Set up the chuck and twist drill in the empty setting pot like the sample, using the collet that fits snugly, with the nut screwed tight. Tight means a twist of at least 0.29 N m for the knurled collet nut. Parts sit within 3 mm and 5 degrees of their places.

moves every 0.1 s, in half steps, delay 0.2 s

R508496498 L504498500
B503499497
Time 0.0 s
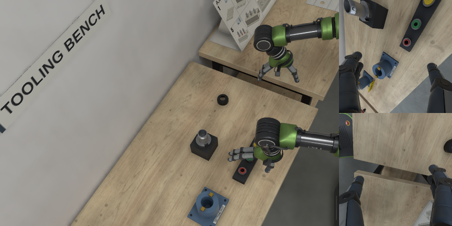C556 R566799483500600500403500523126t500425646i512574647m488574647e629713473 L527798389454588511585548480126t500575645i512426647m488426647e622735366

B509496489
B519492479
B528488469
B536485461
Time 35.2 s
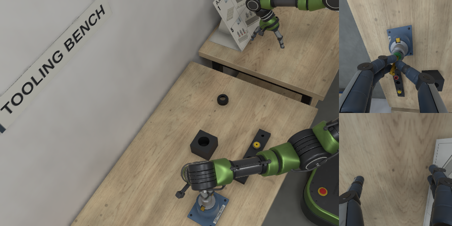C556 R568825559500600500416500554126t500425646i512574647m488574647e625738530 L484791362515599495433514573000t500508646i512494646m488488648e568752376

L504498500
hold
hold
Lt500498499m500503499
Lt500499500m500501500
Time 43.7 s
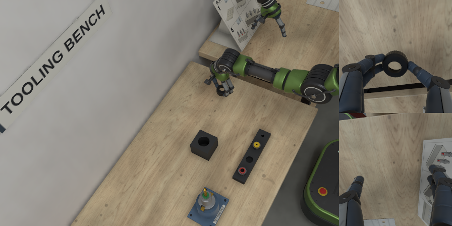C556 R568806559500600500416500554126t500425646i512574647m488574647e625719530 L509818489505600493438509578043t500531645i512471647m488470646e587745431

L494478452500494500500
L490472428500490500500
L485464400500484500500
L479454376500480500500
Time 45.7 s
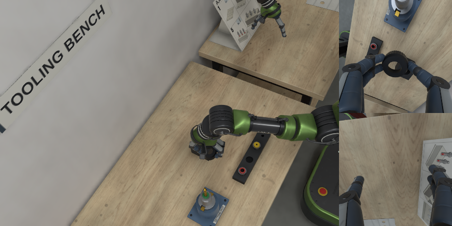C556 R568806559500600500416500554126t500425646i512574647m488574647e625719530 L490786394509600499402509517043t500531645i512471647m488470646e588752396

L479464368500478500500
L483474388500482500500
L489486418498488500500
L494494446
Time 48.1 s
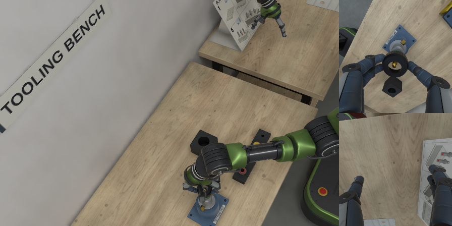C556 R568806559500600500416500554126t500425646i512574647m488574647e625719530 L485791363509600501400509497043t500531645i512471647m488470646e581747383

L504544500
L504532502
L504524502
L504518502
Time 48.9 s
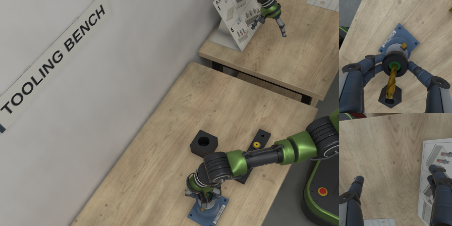C556 R568806559500600500416500554126t500425646i512574647m488574647e625719530 L485802363508600500400508496043t500531645i512471646m488470646e583748384

L502496502
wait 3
L504500502500528500500t500485496i500513497m500513497
L504502504500558498500t500487497i500511497m500511498
L504502504500596496500t500489498i500510498m500510498
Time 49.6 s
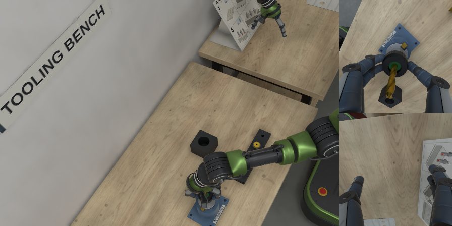C556 R568806559500600500416500554126t500425646i512574647m488574647e625719530 L485802363508600500400508498043t500531645i512471647m488470646e582748383

L504502504498624496500i500509498m500509498
L504502506498642496500t500490498i500508498
L506502506498650496500m500508498
L506502506498652496500
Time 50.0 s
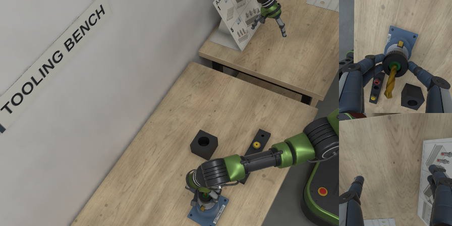C556 R568806559500600500416500554126t500425646i512574647m488574647e625719530 L485802363509599495411511545043t500531645i512471646m488470646e580745381

L508500504498654496500
L508500504498654496500t500489498i500510498m500510498
L508500502496654498500t500488498m500511498
L508500502496652498500
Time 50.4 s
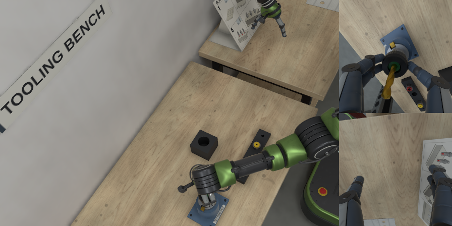C556 R568806559500600500416500554126t500425646i512574647m488574647e625719530 L485803363502599487483514598044t500531645i512471647m488469646e570735377

L510500500496652500500
L508500498496652500500
L508500498498654500500
L508500496498654498500
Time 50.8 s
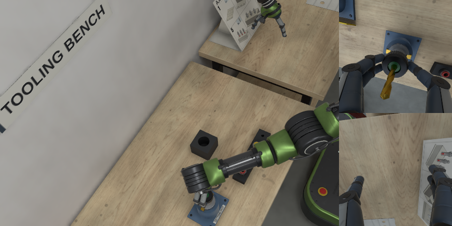C556 R569806559500600500416500554126t500425646i512574647m488574647e625719530 L485803363490599488561515578044t500531645i512471647m488469647e562726377

L506500496498654498500
L506500496496654500500
L504500496496654500500t500489498m500509498
L502500496498654502500
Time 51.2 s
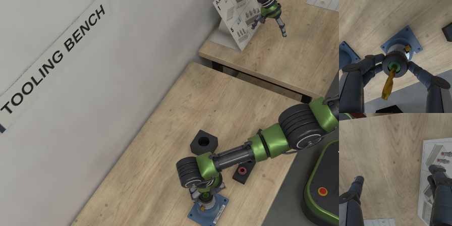C556 R568806559500600500416500554126t500425646i512574647m488574647e625719530 L486803363484599500599515507044t500531645i512471647m488470647e559721379

L502500496498652500500
L500500496498654502500
L500500496498654502500
L500500498498654502500
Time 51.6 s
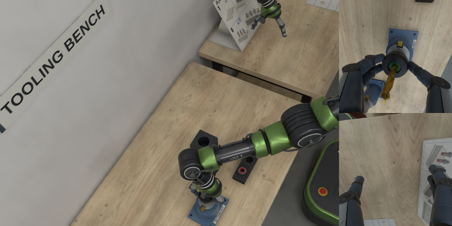C556 R568806559500600500416500554126t500425646i512574647m488574647e625719530 L486803363489599512572516432044t500531645i512471647m488470647e563729383

L498500498498654502500
L498500500498654504500
L498500500500654504500
L498500502500652504500
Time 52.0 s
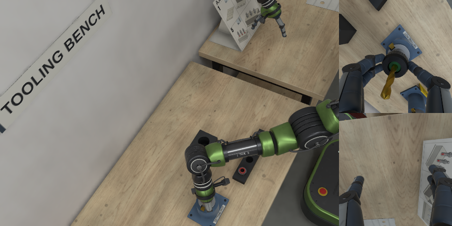C556 R568806559500600500416500554126t500425646i512574647m488574647e625719530 L485803363502599516497516401044t500531645i512471647m488470647e570737385

L498500502500650502500
L500500504500634502500
L500500504500612502500t500492499i500507498m500507499
L500500504502574502500t500497500i500502500m500502500
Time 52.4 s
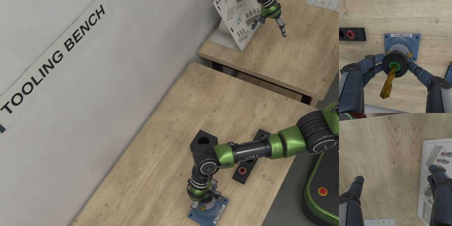C556 R568806559500600500416500554126t500425646i512574647m488574647e625719530 L485803363513599510426517434044t500531645i512471647m488470647e576743385

L502500502502538502500t500501500i500499500m500499500
L502500502502490502500t500502500i500498500m500498500
L504500500502448502500t500503500i500497500m500497500
L504498500500406500500t500503500m500497500
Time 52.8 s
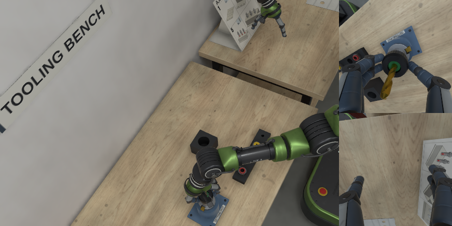C556 R568806559500600500416500554126t500425646i512574647m488574647e625719530 L485803363515599506410516459048t500533645i512469647m488468647e578744384

L506496498500378500500
L506496498498360500500
L506496498498352500500
L504496498498348500500
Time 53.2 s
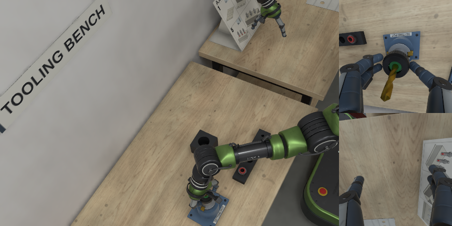C556 R568806559500600500416500554126t500425646i512574647m488574647e625719530 L485803363509599514448517416053t500536645i512467647m488465647e575742385

L504496498498346500500
L506496498498348500500t500499500i500498500
L506496500498348498500
L506496500498348498500
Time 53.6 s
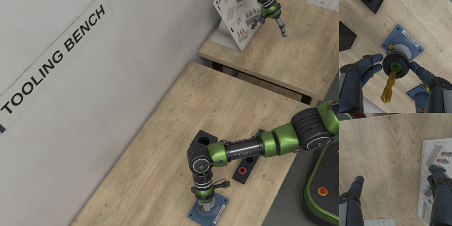C556 R568806559500600500416500554126t500425646i512574647m488574647e625719530 L485804363495599516527517405053t500536645i512467647m488465647e568736385

L506496500498348498500
L508496502498348498500
L508496502500348498500
L508496504500348498500
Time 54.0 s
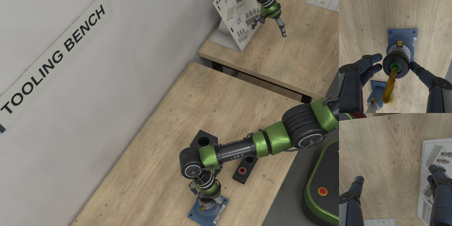C556 R568806559500600500416500554126t500425646i512574647m488574647e625719530 L485804363485599507588516456054t500536645i512465647m488465647e561726382

L508494504500348498500
L506494504500348498500
L506496504502348498500
L506496504502348500500
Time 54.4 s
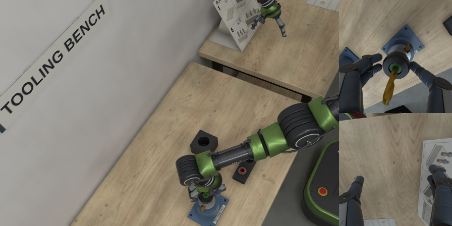C556 R568806559500600500416500554126t500425646i512574647m488574647e625719530 L485804363485599495595516526054t500536645i512465647m488465647e559721380

L506498502502348500500
L504496502502348500500
L504496502502348500500
L502496504500348500500
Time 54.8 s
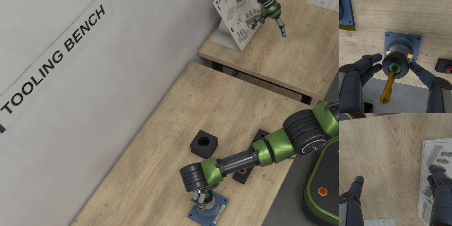C556 R568806559500600500416500554126t500425646i512574647m488574647e625719530 L485804363495599485535516592053t500536645i512465647m488465647e564729377

L502498502500348502500
L502498502500348502500
L502498500500348502500
L500496500500348502500
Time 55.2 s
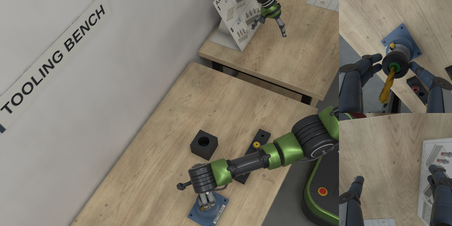C556 R568806559500600500416500554126t500425646i512574647m488574647e625719530 L485804363507599484464517592053t500536645i512465647m488465647e570736378

L500496500500350502500t500496501i500505500m500504500
L500498500500366504500t500500501m500505500
L500498502500390504500t500501500i500505500m500505500
L502498500500428504500t500495499i500502499m500502499
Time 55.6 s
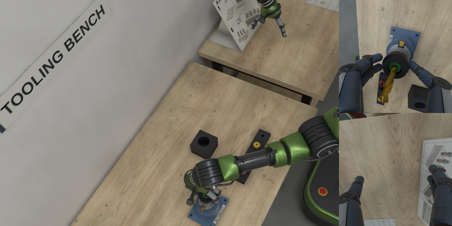C556 R568806559500600500416500554126t500425646i512574647m488574647e625719530 L485804363517599496405517527050t500535646i512468647m488468647e577743382

Lt500487497i500507498m500508498
Lt500481495i500512497m500513497
L502496502t500482495i500513497m500513497
L502496502498498500500i500514497m500514497
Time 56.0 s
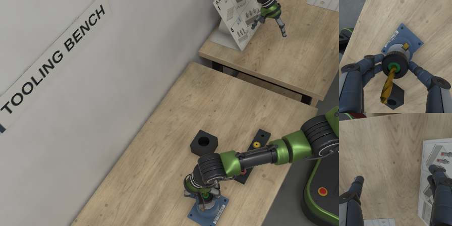C556 R568806559500600500416500554126t500425646i512574647m488574647e625719530 L485804363516599501401516497044t500531645i512470646m488470646e578744383

Lt500484496
Lt500485497i500513497m500513497
L502496502500500500500
Lt500486497m500512498
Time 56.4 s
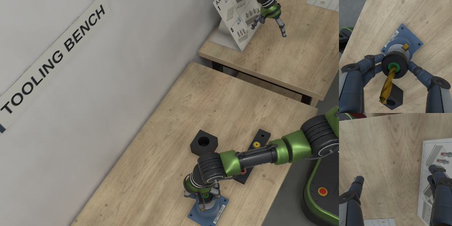C556 R568806559500600500416500554126t500425646i512574647m488574647e625719530 L485804363516599500401516496043t500531645i512470646m488470646e578744383

Li500512498
L504496502500514500500t500487497i500511498m500511498
L504496504500540500500
L504496504500576500500t500488498m500510498
L506496504500610500500t500489498i500510498
L506496504502634500500
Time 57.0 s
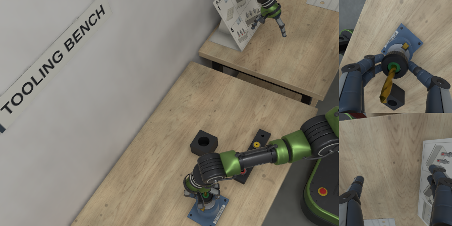C556 R568806559500600500416500554126t500425646i512574647m488574647e625719530 L485804363516599499402516507044t500531645i512470647m488470647e578744382

L506498504502646500500i500509498m500509498
L506498506502652500500m500508498
L506498504502652500500t500489498i500508498
L508496504502652500500
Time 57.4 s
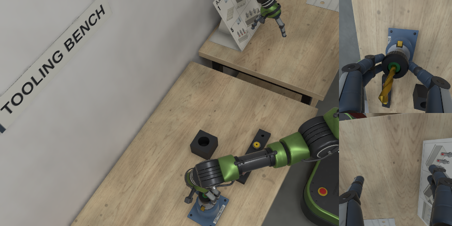C556 R568806559500600500416500554126t500425646i512574647m488574647e625719530 L485804363513599490423517562044t500532645i512471647m488470647e576742380

L508496502502652500500t500490498
L508496502502652500500
L508496500502652500500
L508496500502652498500
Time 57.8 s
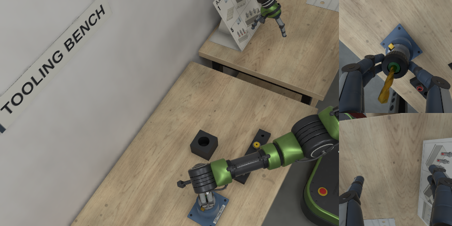C556 R568806559500600500416500554126t500425646i512574647m488574647e625719530 L485804363499599484505516599044t500532645i512471647m488470646e567732378

L508496500500652498500
L506496500500652498500t500488497i500509498
L506496498500652500500
L506496498500652500500
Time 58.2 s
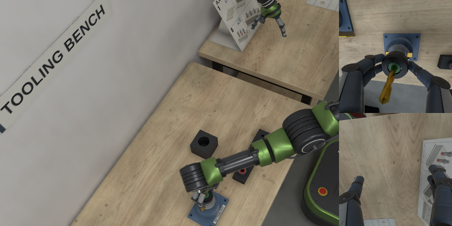C556 R568806559500600500416500554126t500425646i512574647m488574647e625719530 L485804363489599489569516570044t500532645i512471646m488471646e561725377

L506496498500652500500t500487497m500509498
L504496498498652500500t500486497i500510498
L502496496498652500500
L502496498498652502500
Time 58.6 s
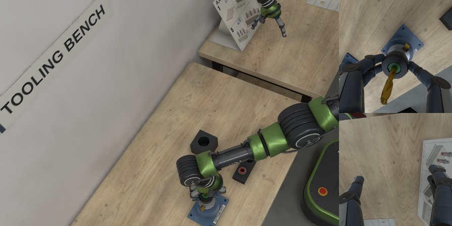C556 R568806559500600500416500554126t500425646i512574647m488574647e625719530 L485804363484599503598516486044t500532645i512471646m488471646e560723381

L500496498498654502500
L500496498498654502500
L500496498498654502500
L500496500498652502500
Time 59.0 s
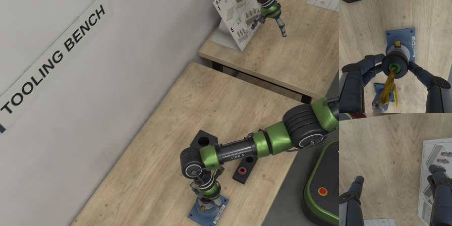C556 R568806559500600500416500554126t500425646i512574647m488574647e625719530 L485804363491599514555517418044t500532645i512471647m488471646e566733384

L500496500500652502500
L500496502500652502500
L500496502500652502500
L500496502500642504500t500487497
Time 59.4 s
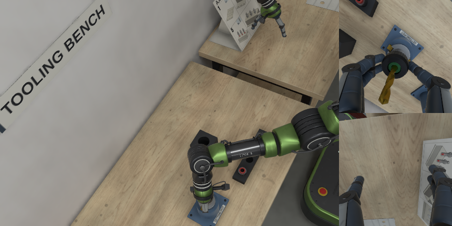C556 R568806559500600500416500554126t500425646i512574647m488574647e625719530 L485804363505599516476517404044t500532645i512471647m488471646e573740385

L500496502500624504500
L500496502500592504500t500494499i500505499m500505499
L502496502500556502500t500501500i500501500m500501500
L502496502500512502500t500502500i500499500m500499500
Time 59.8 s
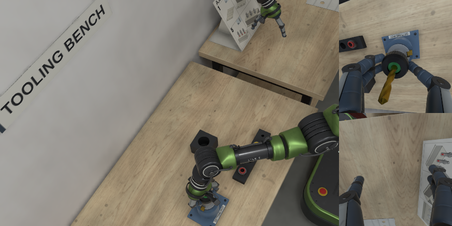C556 R568806559500600500416500554126t500425646i512574647m488574647e625719530 L485804363513599510421517441044t500532645i512471647m488471646e577744385

L502496500500468500500t500503500i500498500m500497500
L504498498500426500500t500503500i500497500m500497500
L506498498500390498500
L506498498500366500500t500501500
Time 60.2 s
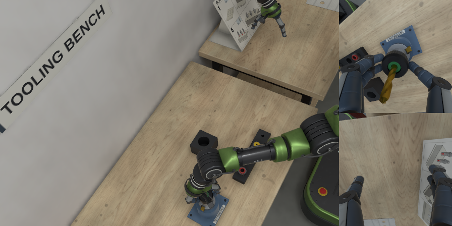C556 R568806559500600500416500554126t500425646i512574647m488574647e625719530 L485804363514599508414516452049t500534645i512468647m488468647e577744385

L506496498500354500500i500498500m500498500
L504494498498350500500
L506496498498348498500
L506496498498348498500
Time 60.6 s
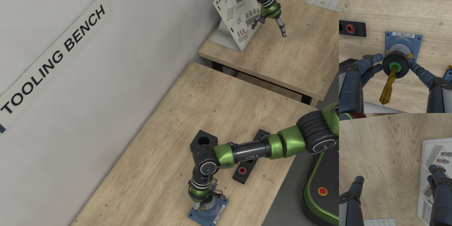C556 R568806559500600500416500554126t500425646i512574647m488574647e625719530 L485804363507599516457517412052t500536645i512467647m488467647e574742385

L506496500498348498500
L506496500498348498500
L506494500498348498500
L508494502498348498500
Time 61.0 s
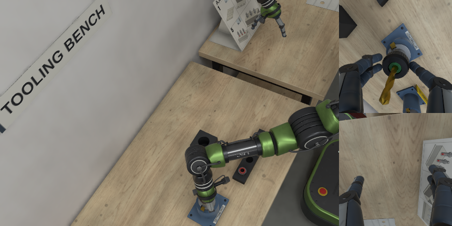C556 R568806559500600500416500554126t500425646i512574647m488574647e625719530 L485804363492599515546517413053t500536645i512466647m488466647e565732384

L508494502500348498500
L508494504500348498500
L508494504500348498500t500500501
L508494504500348498500
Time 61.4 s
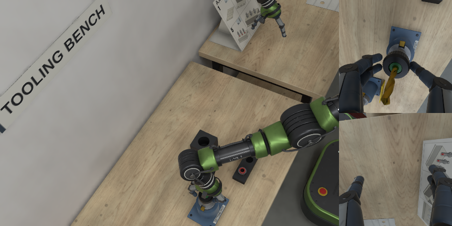C556 R568806559500600500416500554126t500425646i512574647m488574647e625719530 L485804363484599504595517475054t500536645i512466647m488466647e560723381

L506494502502348498500
L506496502502348498500t500499500
L504494502502348498500
L504496504502348500500
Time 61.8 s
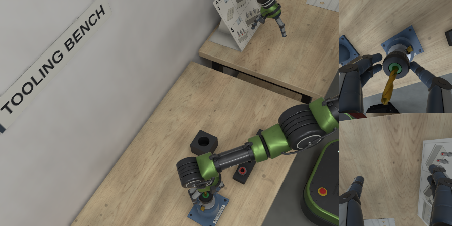C556 R568806559500600500416500554126t500425646i512574647m488574647e625719530 L485804363486599491582516554054t500537646i512466647m488466647e560724378

L504496504502348500500
L504496504502348500500
L502496502502346500500
L502496502502346502500
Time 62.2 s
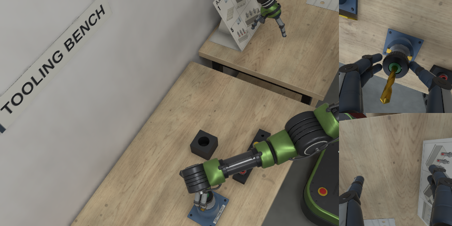C556 R568806559500600500416500554126t500425646i512574647m488574647e625719530 L485804363498599484515516597053t500536646i512466647m488466647e567732377

L502496500502348502500
L502496500500348502500
L502496500500348502500
L500496500500358502500t500495500i500505500m500505500
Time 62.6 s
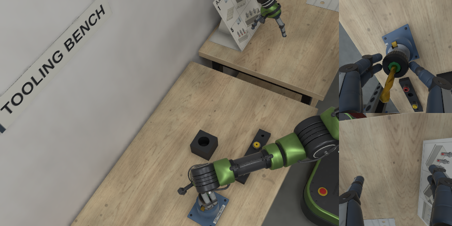C556 R568806559500600500416500554126t500425646i512574647m488574647e625719530 L485803363511599488437516576053t500536646i512466647m488466647e574740380

L500496500500376502500
L500498500500408502500t500499500i500501500m500501500
L502498500500446502500t500496499i500502499m500502499
L502498502t500490497i500507498m500507498
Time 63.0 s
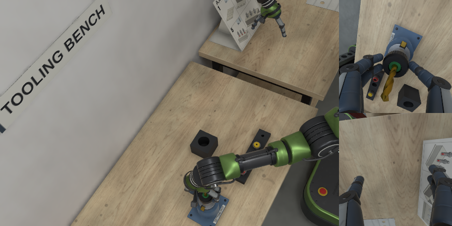C556 R568806559500600500416500554126t500425646i512574647m488574647e625719530 L485803363516599499402516512048t500533646i512469647m488468647e578744382

Lt500484495i500513497m500512497
Lt500484496
Lt500483496i500515497m500514498
L504496502500504500500t500484496
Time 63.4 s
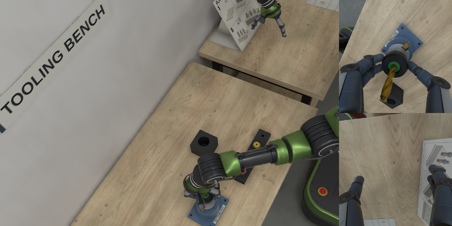C556 R568806559500600500416500554126t500425646i512574647m488574647e625719530 L485803363516599502401516496045t500531645i512469646m488469646e578744383

L504496502500528500500
L504496504500556500500i500514497m500513497
L504496504500594500500
L506496504500622500500t500486496i500512497m500511497
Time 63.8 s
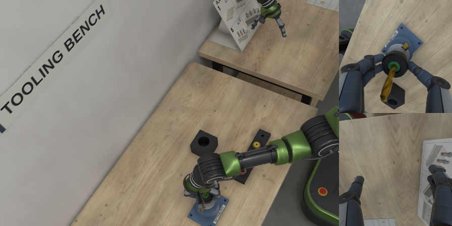C556 R568806559500600500416500554126t500425646i512574647m488574647e625719530 L485803363516599499402516508044t500531645i512470646m488470646e578744382

L506496504500642500500t500486497
L506496504500650500500m500510498
L506496504502652500500t500484497
L506496504502652500500
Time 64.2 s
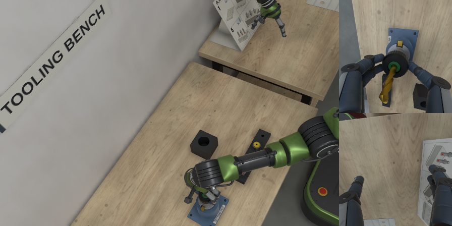C556 R568806559500600500416500554126t500425646i512574647m488574647e625719530 L485803363512599488430517569044t500532645i512470646m488471646e575741380

L508496502502652500500
L508496502502652500500
L508496500502652500500
L508496500500652498500t500486497i500511498
